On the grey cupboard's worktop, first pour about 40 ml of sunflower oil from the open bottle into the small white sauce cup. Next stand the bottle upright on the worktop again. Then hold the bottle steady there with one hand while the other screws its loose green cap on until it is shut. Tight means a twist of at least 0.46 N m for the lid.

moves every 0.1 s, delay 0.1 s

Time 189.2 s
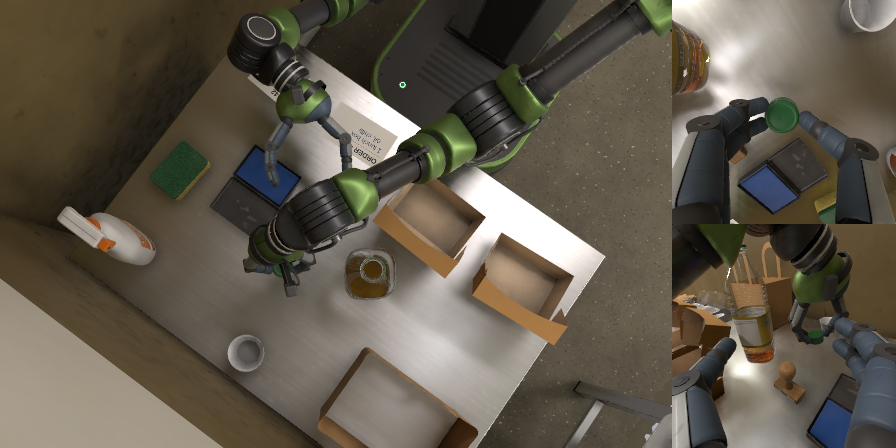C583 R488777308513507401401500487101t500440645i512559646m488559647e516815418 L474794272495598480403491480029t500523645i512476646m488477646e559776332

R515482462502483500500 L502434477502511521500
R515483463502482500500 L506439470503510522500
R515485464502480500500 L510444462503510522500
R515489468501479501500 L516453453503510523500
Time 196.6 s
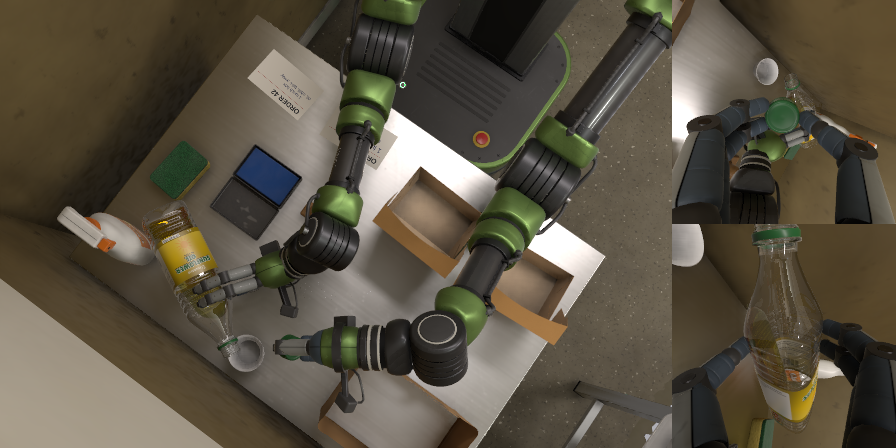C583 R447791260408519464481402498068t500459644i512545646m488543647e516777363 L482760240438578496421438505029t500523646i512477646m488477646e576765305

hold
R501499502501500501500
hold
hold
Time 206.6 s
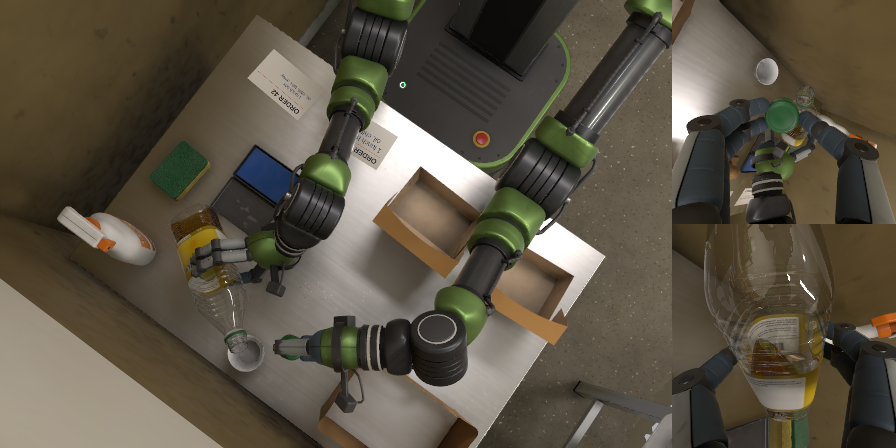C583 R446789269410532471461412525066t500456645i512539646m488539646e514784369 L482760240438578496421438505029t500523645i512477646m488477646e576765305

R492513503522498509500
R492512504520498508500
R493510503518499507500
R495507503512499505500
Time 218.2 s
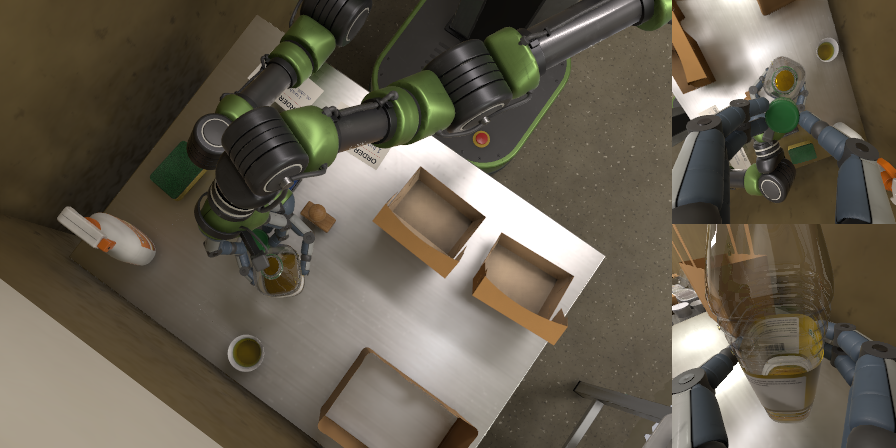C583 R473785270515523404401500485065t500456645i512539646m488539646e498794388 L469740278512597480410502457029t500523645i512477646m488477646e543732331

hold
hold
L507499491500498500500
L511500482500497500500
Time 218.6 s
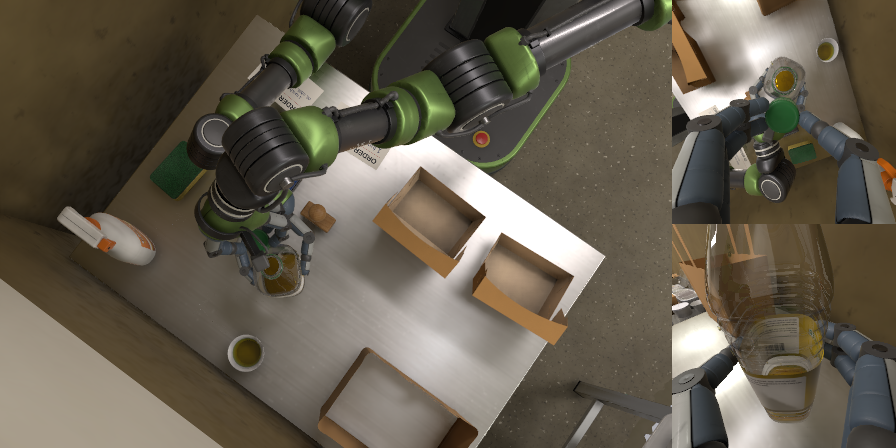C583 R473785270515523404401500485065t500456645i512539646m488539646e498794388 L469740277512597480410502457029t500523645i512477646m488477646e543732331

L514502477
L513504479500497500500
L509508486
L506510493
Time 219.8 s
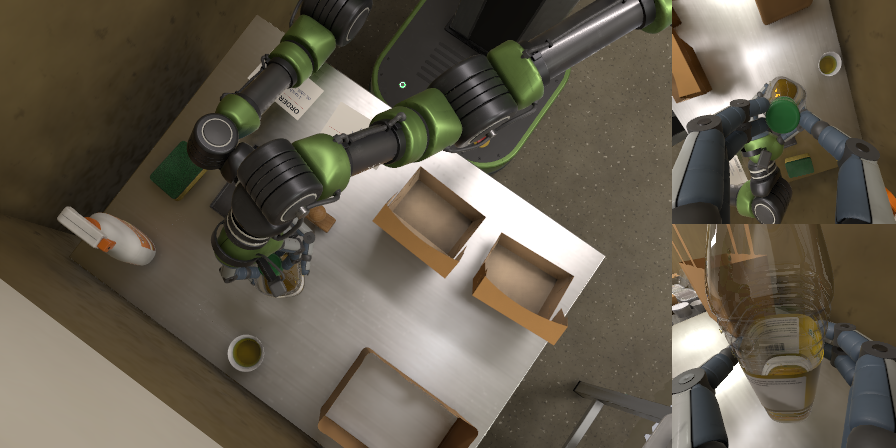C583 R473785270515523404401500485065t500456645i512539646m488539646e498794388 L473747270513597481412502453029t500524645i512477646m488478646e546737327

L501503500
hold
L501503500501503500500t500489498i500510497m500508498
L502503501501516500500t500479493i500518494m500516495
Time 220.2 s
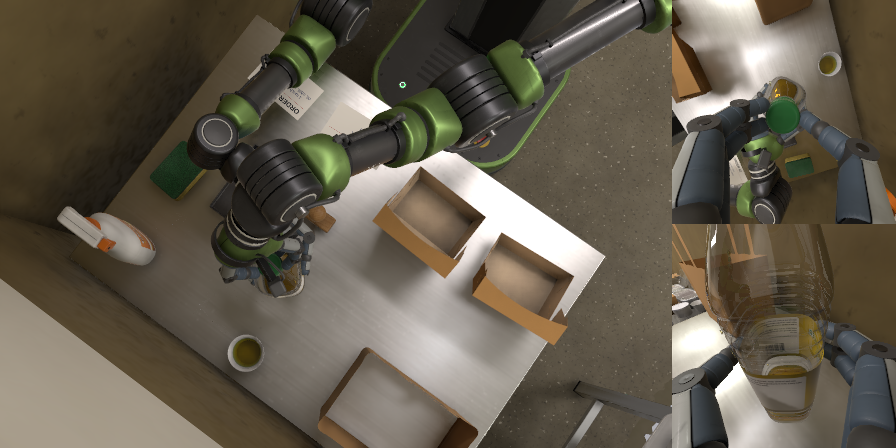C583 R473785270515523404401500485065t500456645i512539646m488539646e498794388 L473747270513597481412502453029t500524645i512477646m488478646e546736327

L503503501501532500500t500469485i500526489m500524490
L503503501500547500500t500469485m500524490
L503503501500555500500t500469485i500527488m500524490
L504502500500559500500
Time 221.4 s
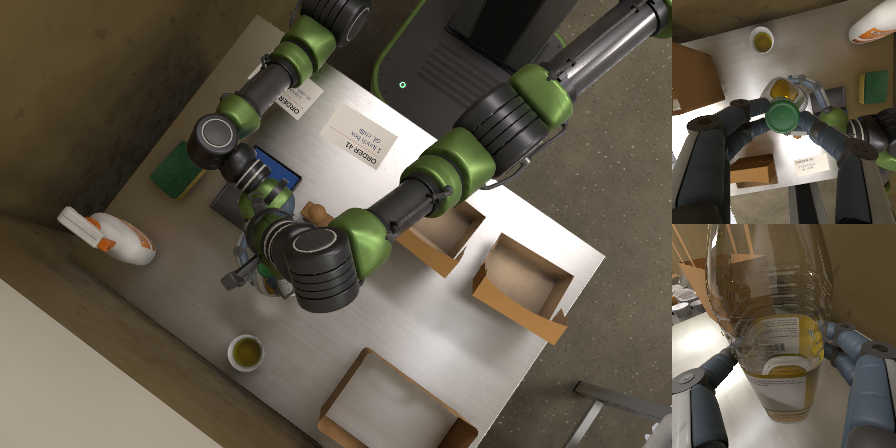C583 R473785270515523404401500485065t500456645i512539646m488539646e498794388 L474747270483597485442503582026t500522645i512478645m488479645e554730314

hold
hold
hold
L501502501500500500500t500484494i500514495m500512496
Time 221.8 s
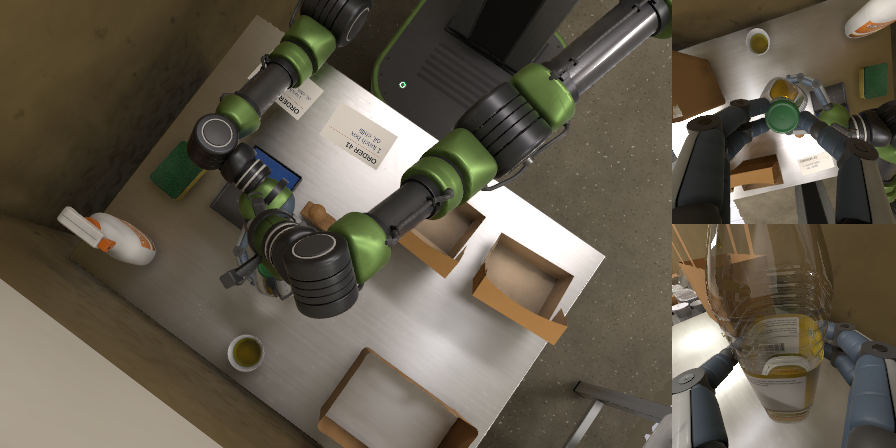C583 R473785270515523404401500485065t500456645i512539646m488539646e498794388 L474747270482597486446502584026t500522645i512478645m488479645e554728314

L500502501500498500500t500499500i500501500m500501500
L500502502500493500500t500501500i500499500m500499500
L500502502499486501500t500502500i500498500m500498500
L500502502498470502500t500503500i500497500m500497500
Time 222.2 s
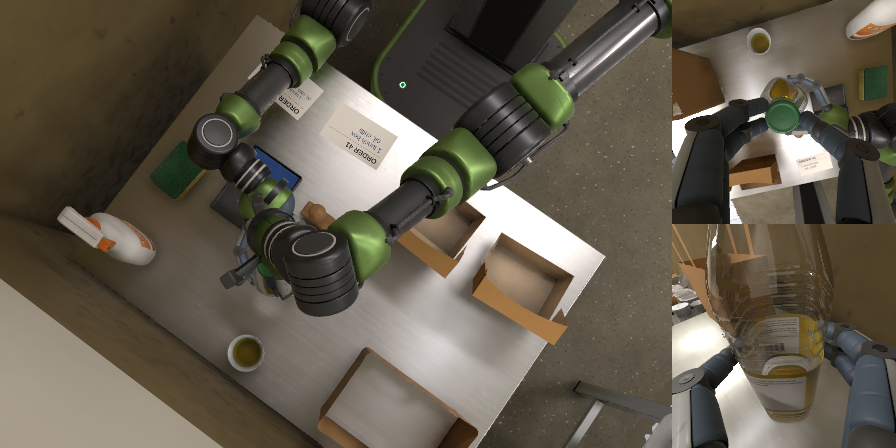C583 R473785270515523404401500485065t500457645i512539646m488539646e498794388 L474747270483597485442502582031t500524645i512476646m488477645e554729314

L499501502496454503500t500503500i500497500m500497500
L499500502495439504500i500497500m500497500
L499498503493431504500t500502500i500499500
L498498503492428503500t500502500i500499500
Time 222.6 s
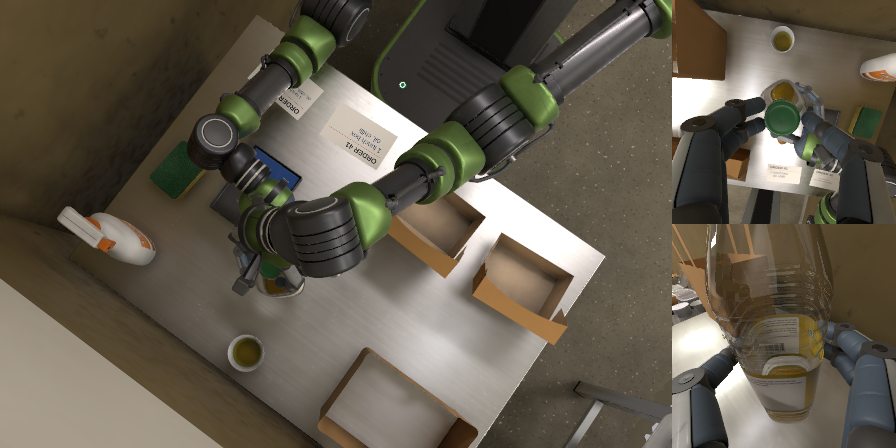C583 R473785270515523404401500485065t500456645i512539646m488539646e498794388 L474748270491596474411504545037t500527645i512473646m488474645e552740318

L497498502492428502500m500498501
L497498501492434500500t500502500i500499501
L498498500493444499500
L499497500494462499500
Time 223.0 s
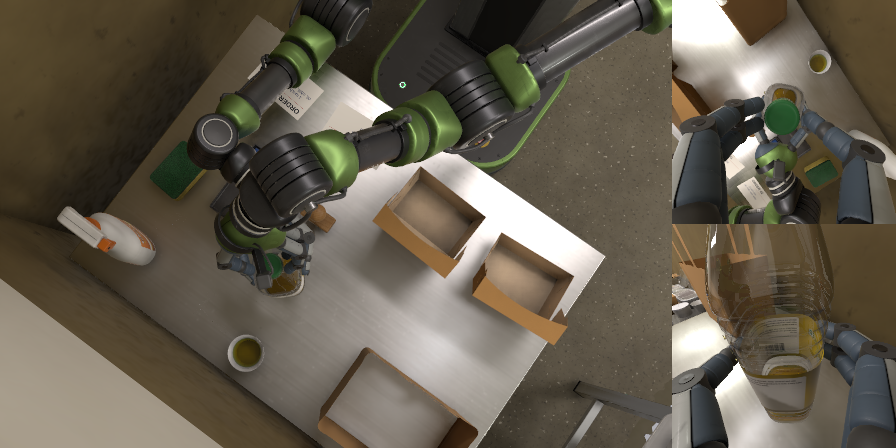C583 R473785270515523404401500485065t500456645i512539646m488539646e498794388 L473748270513594469404503471040t500529645i512472646m488472646e546743328

hold
L502499500
hold
hold
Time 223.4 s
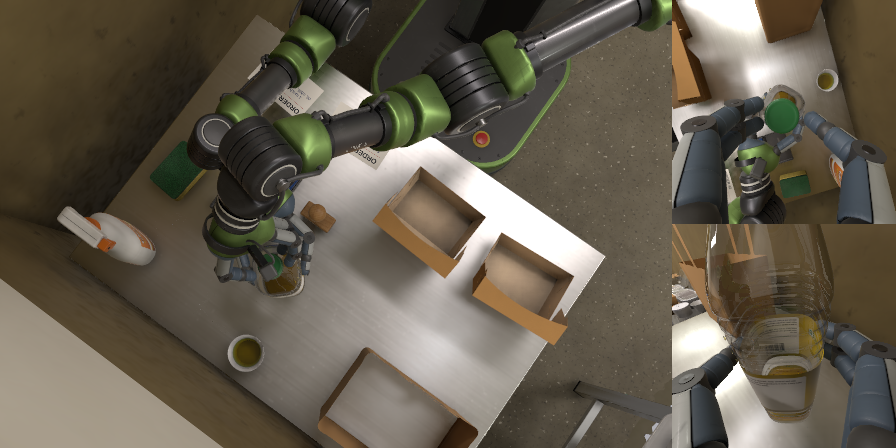C583 R473785270515523404401500485065t500456645i512539646m488539646e498794388 L473747270522593469415502448041t500530645i512471647m488471646e543737331

hold
Lt500497500i500505500m500504500
L502500501500502500500t500489500i500512500m500512500
L502500501500507500500t500489500i500512500
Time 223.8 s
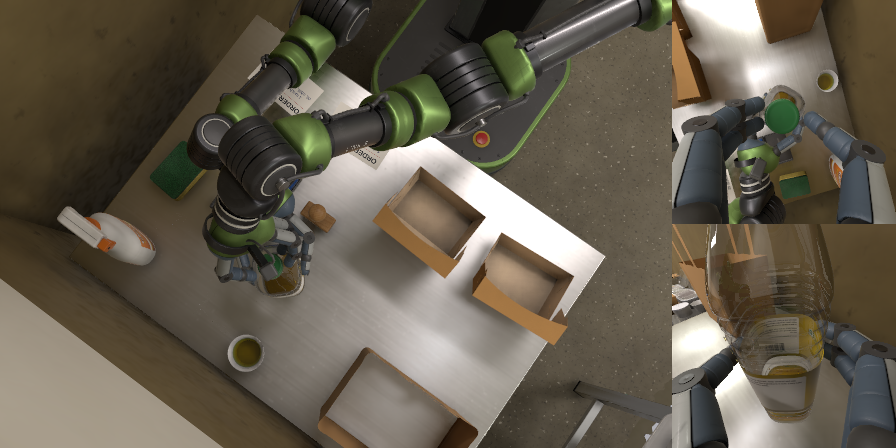C583 R473785270515523404401500485065t500456645i512539646m488539646e498794388 L473747270522593469415502448038t500529645i512474647m488473646e543737332

L502500501500515500500i500501499m500506500
L503500501501530500500t500490496i500509496m500507497
L504500501501544500500t500478490i500519492m500516493
L505500501501556500500t500470484i500527489m500524489
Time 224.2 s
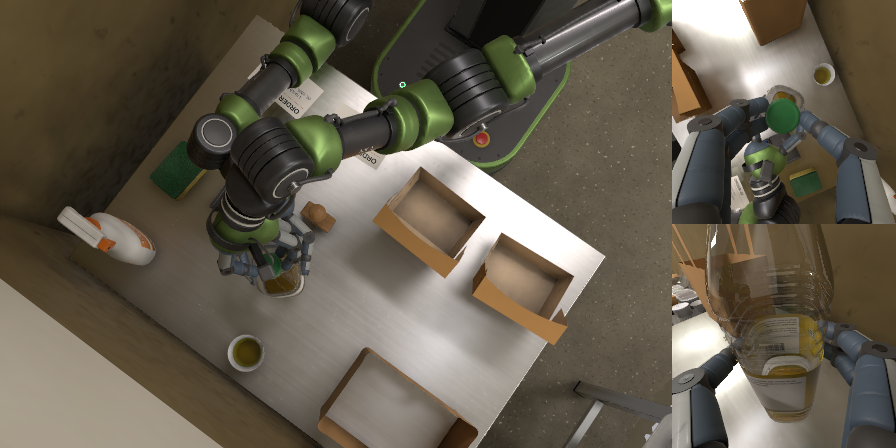C583 R473785270515523404401500485065t500456645i512539646m488539646e498794388 L473747270516593466406503465029t500523645i512477647m488478647e544741331

L505499501500563501500t500471485
L505499501500567501500t500470485i500529489m500526490
L505499500500568501500t500471486
L505499499500568501500
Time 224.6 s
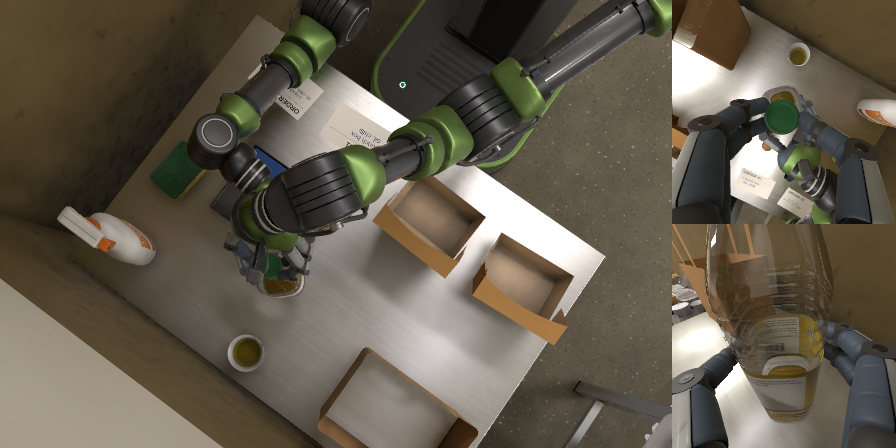C583 R473785270515523404401500485065t500456645i512539646m488539646e498794388 L474748270491593464405503531027t500521644i512477646m488478646e550749324

L504499499501567501500
L504498499501561501500
L503498499502552501500
L503498500501535501500
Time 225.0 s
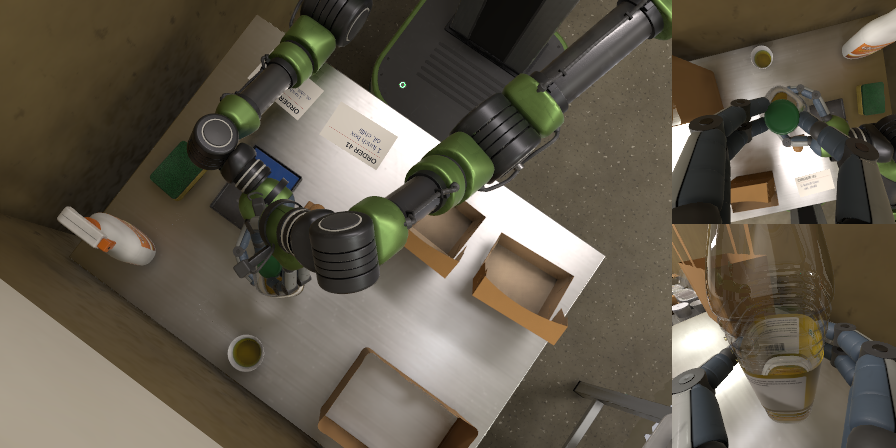C583 R473785270515523404401500485065t500457644i512539646m488539646e498794388 L474748270470593478447503585026t500521644i512477647m488478646e555744315

L502498501501520501500
hold
hold
hold
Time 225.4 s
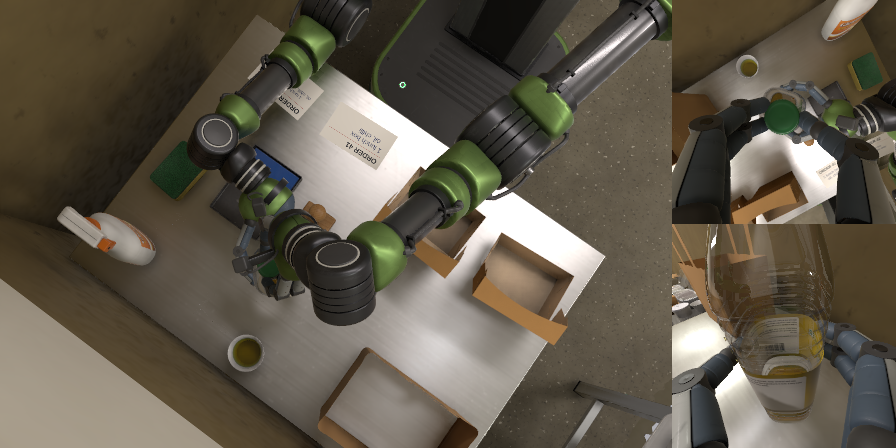C583 R473785270515523404401500485065t500457644i512539646m488539646e498794388 L474748270465593486469502595027t500521644i512477647m488478646e556736312

hold
hold
hold
hold
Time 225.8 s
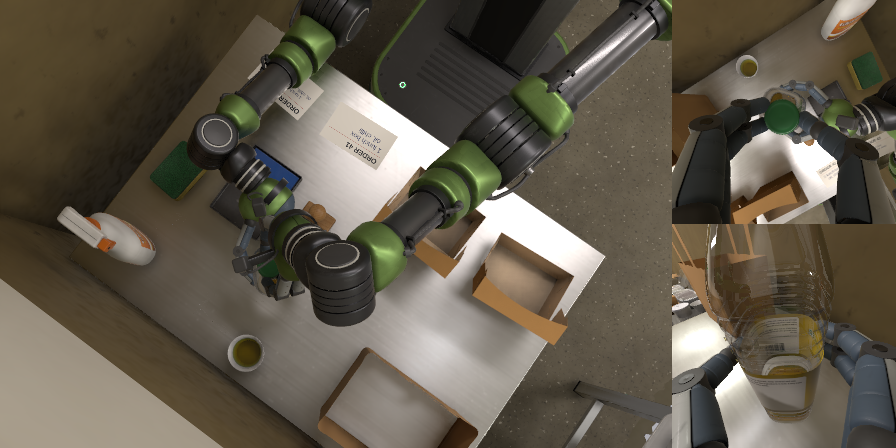C583 R473785270515523404401500485065t500457644i512539646m488539646e498794388 L474748270465593486469502595027t500521644i512477647m488478646e556736312

L501497502
hold
hold
L501497502500499500500t500485494i500515495m500514496
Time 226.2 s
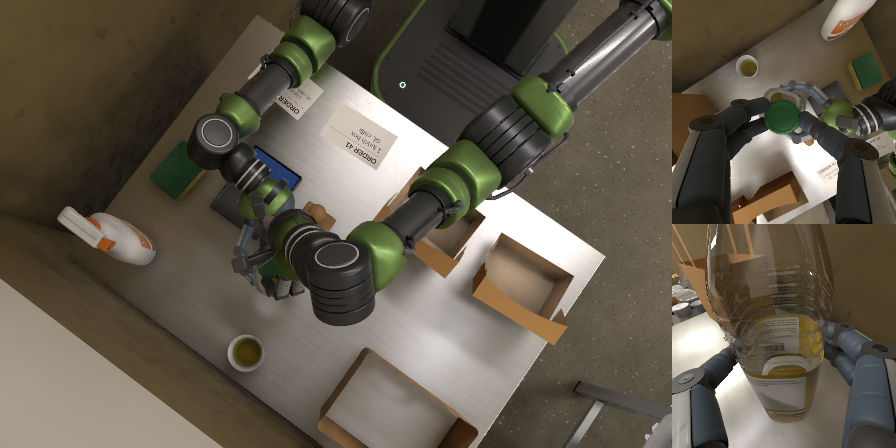C583 R473785270515523404401500485065t500457644i512539646m488539646e498794388 L474748270465593486469503595027t500521644i512477647m488478646e556736312

L502497502500498500500t500501500i500501500m500501500
L501498502500493500500t500501500i500499500m500499500
L501498502501486501500t500502500i500497500m500497500
L500499502501471500500t500502500i500496500m500496500
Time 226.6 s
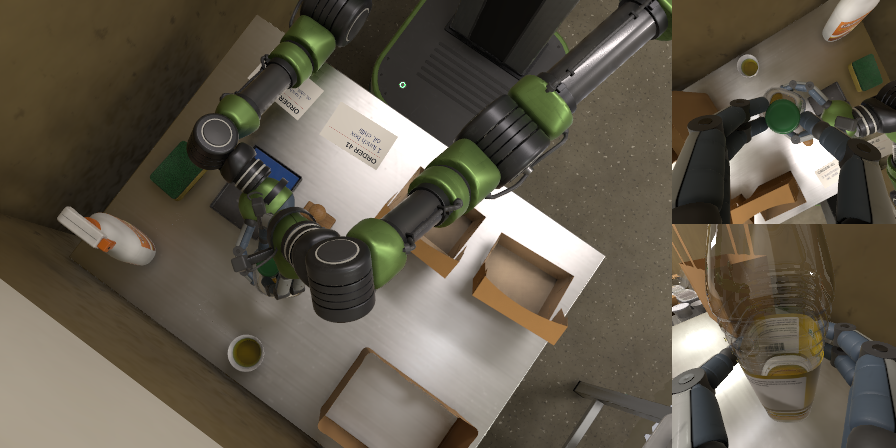C583 R473785270515523404401500485065t500457644i512539646m488539646e498794388 L474747270466593485465503594031t500524645i512476647m488476647e556736313

L500500502500456500500t500505500i500495499m500496499
L499500503500444500500m500496500
L498500503500437500500t500503501i500498500
L497499503500434501500t500502501m500499500
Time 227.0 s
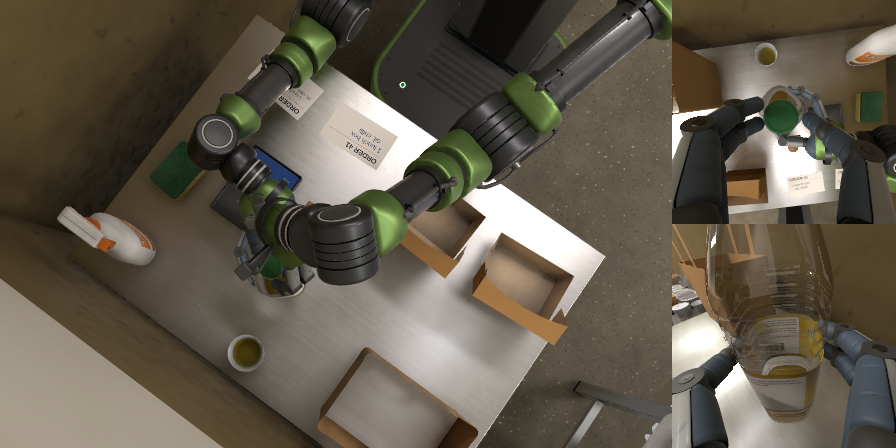C583 R474785270515523404401500484065t500456644i512539646m488539646e498794388 L474747270477593471427503569040t500528645i512471646m488472646e554745316

L497499502499432501500
L497499501499432501500
L497499500499433500500
L498498500499439500500
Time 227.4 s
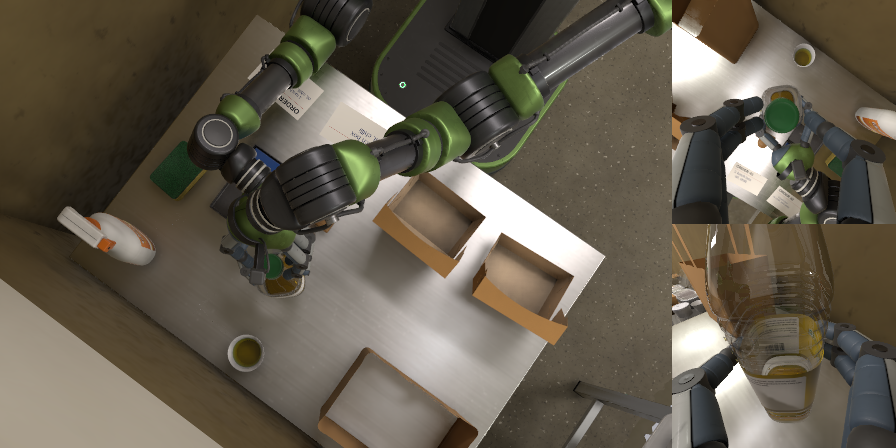C583 R473785270515523404401500484065t500456644i512539646m488539646e498794388 L473747270502593464400503502042t500530646i512471647m488471646e549748325

L499499500498448500500
L500499500498465500500
L500499500498481500500
L501499500
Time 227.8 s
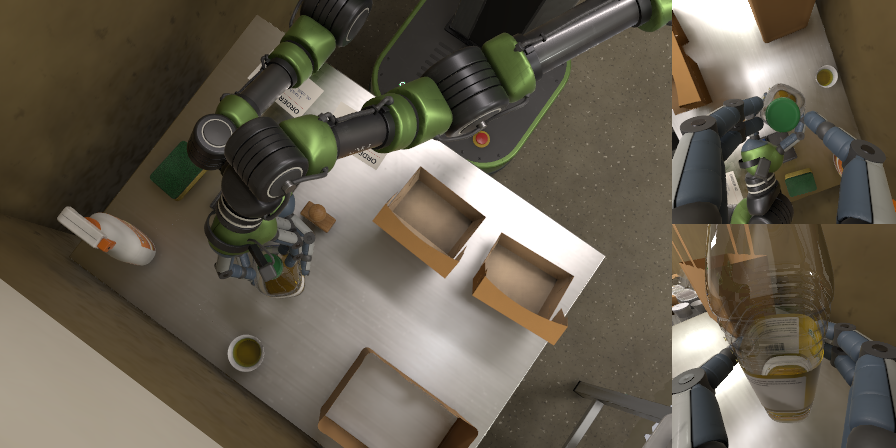C583 R473785270515523404401500484065t500456644i512539646m488539646e498794388 L473747270520593469413503451042t500530646i512471647m488471646e544739331

hold
hold
hold
hold
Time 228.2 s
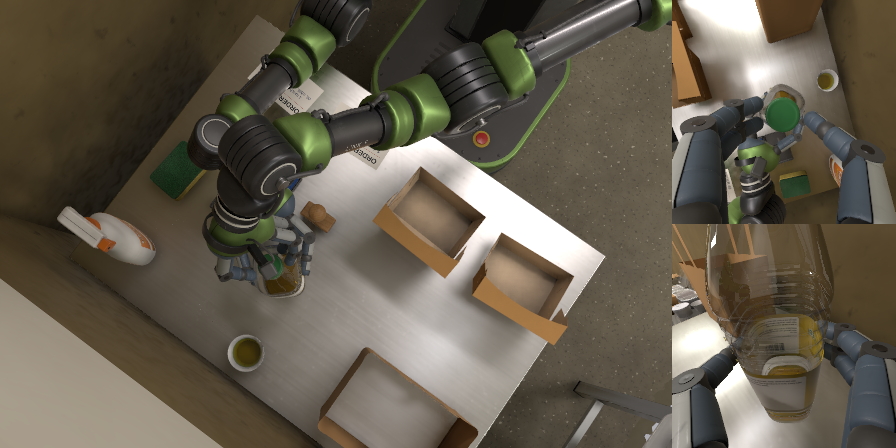C583 R473785270515523404401500485065t500456644i512539646m488539646e498794388 L473747270522593469415502448042t500530646i512471647m488471646e543737332

hold
L502500500
L502501500
hold
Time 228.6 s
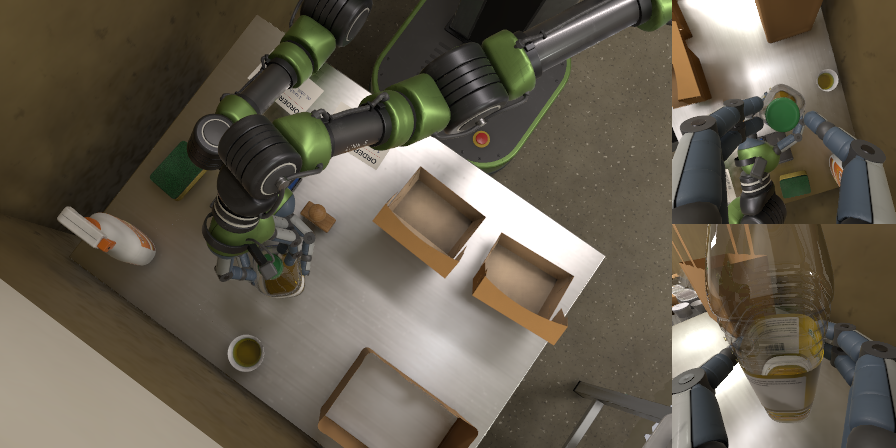C583 R473785270515523404401500484065t500456644i512539646m488539646e498794388 L473747270522593469415502448042t500530646i512471647m488471646e543737332

hold
hold
Lt500496500i500505500m500504500
L502500500500502500500t500488500i500513500m500511500
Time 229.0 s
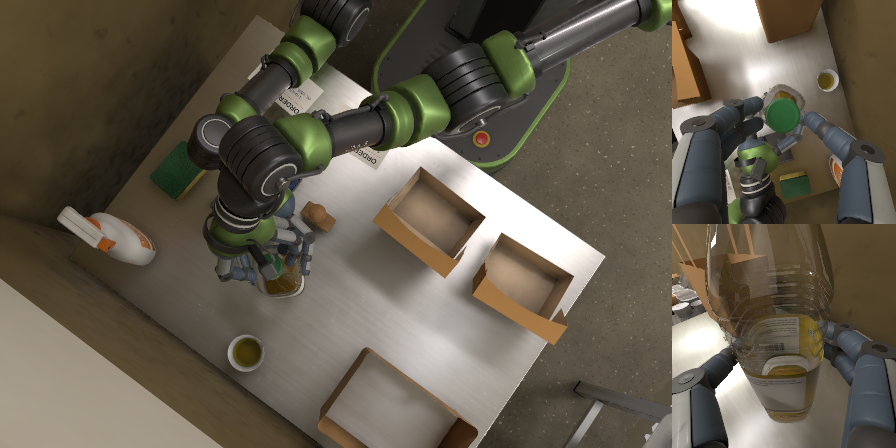C583 R473785270515523404401500484065t500456644i512539646m488539646e498794388 L473747270522593469415502448042t500530646i512471647m488471646e543738332

L502500500500507500500t500488500i500513500m500511500
L502500501500515500500t500498500i500501499m500501500
L503500501500529500500t500489495i500510495m500506497
L504500502501542500500t500477488i500520491m500516493
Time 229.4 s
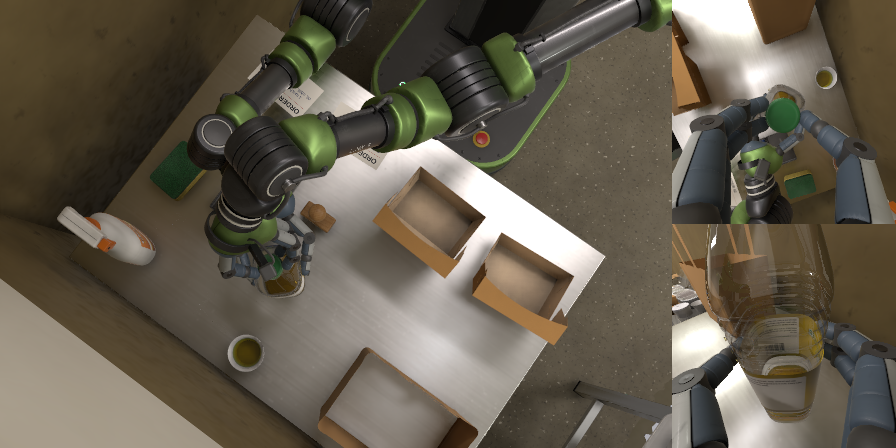C583 R473785270515523404401500485065t500457644i512539646m488539646e498794388 L473747270519593467410502456031t500524646i512476648m488477647e543739331

L505500501501554500500t500475488i500521492m500517493
L505499501500560501500t500478490i500520493m500516495
L505498501500564501500t500476489i500522492m500518494
L505498501500565501500t500473487i500525490m500521492
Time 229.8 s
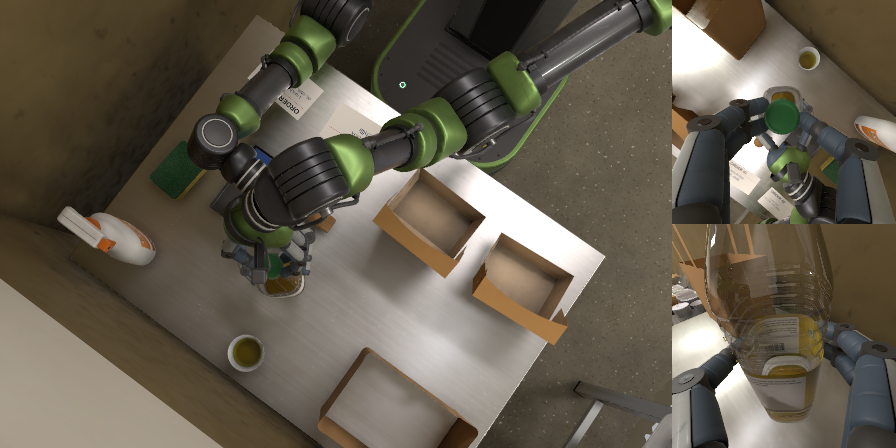C583 R473785270515523404401500485065t500456644i512539646m488539646e498794388 L473748270499593463401503511027t500522644i512477646m488478645e548748327

L505498500500566501500t500472486i500526489m500522491
L504498499501565501500
L504498499501559501500m500522492
L503498499501550501500
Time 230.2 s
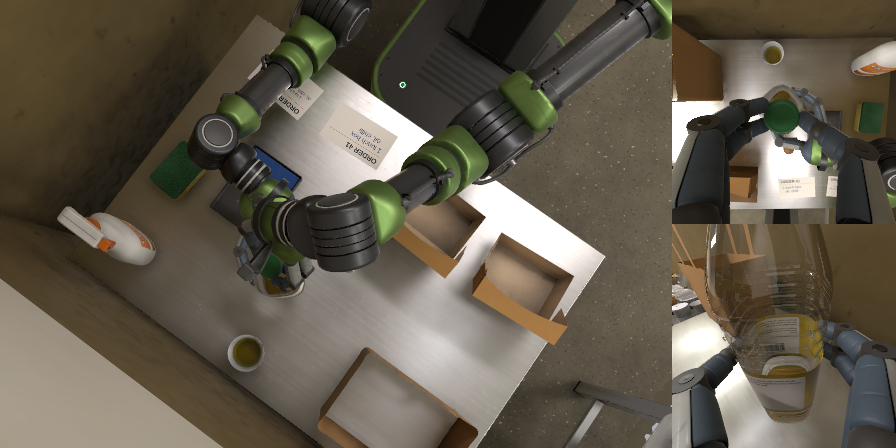C583 R473785270514523404401500485065t500457645i512539646m488539646e498795388 L474748270475593472431503572026t500521644i512477646m488479645e554748318

L503498500501534501500
Li500527489m500518493
hold
L501498501500504500500
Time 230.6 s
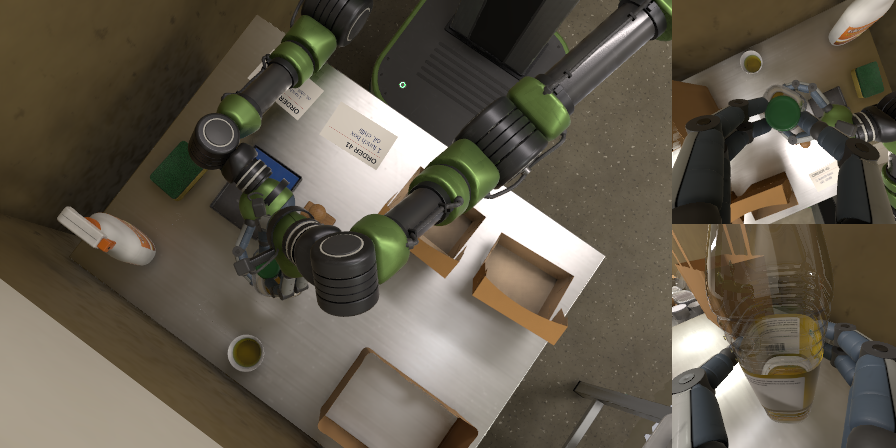C583 R473785269513523404401500487065t500457645i512539646m488538646e498795388 L474748270467593483460502591026t500522644i512476646m488481644e556740313

hold
hold
R502501501t500524496i500480497m500480497 Lt500478491i500521493m500513496
R502500501t500508500i500493500m500493500 L501497501t500492498i500508499m500505499
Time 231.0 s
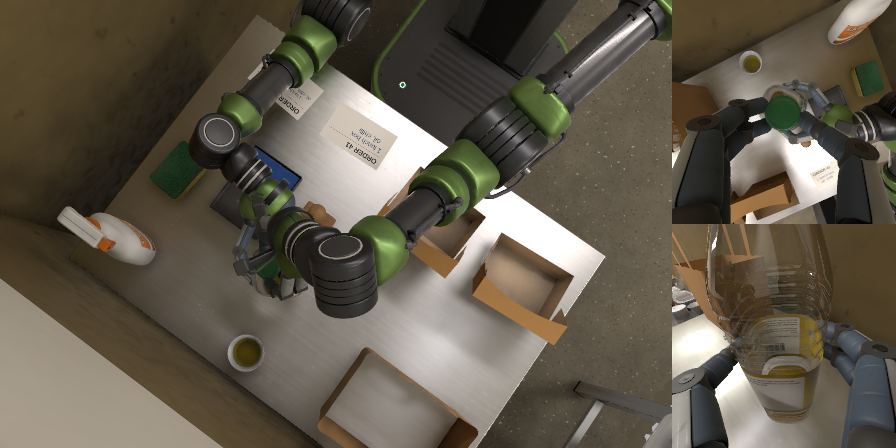C583 R473785269513523403401501487065t500456645i512539646m488538646e498795388 L474748270467593483460502592026t500522644i512476646m488481644e556739313

R502500502t500499500i500501500m500501500 L501494501t500501500i500499500m500499500
R502499505t500498500i500502500m500502500 L501490502t500502500i500498500m500498500
R501495514t500497500i500502500m500502500 L503480504500498500500t500503499i500498499m500496500
R498490526t500497500i500502500m500503500 L506471507500494500500t500504500i500497500m500495500
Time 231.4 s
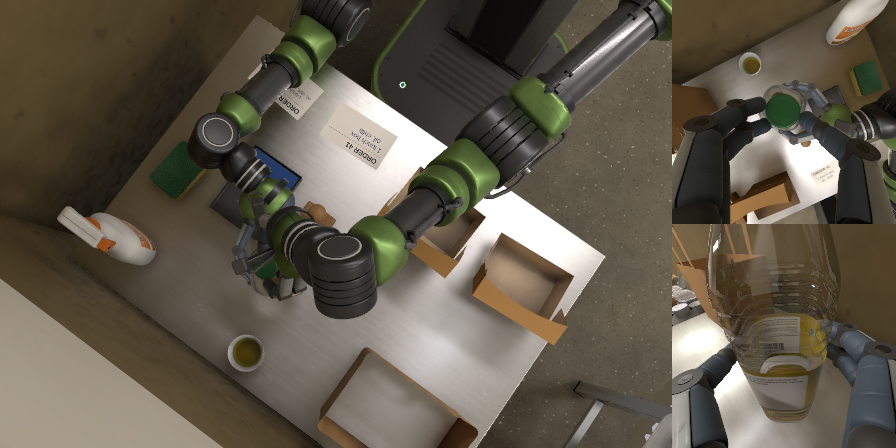C583 R473785271515523404401500485072t500453645i512543646m488542647e498795389 L474745270466593484461502592031t500525644i512474646m488479645e556737313

R495484542t500489500i500512500m500513500 L510465513500489500500t500514500i500489500m500485501
R493480552t500480500i500523499m500524499 L513466518500485500500t500514501i500488500m500485501
R493481550t500483500i500518499m500518499 L512473518500486500500t500511501m500487501
R495485541t500493500i500509499m500509499 L510482515500488500500m500493501
